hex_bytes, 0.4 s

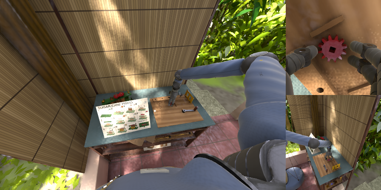R 315 825 685, 1 100 0, -38 0 -93, 59, tips 0 -42 176, 15 40 178, -15 40 178. Base. Head -13 46. Camera 868, 0 72 69, 100 0 0

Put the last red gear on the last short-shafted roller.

8048028958008008009CA800800800800800800800800800800800800800800
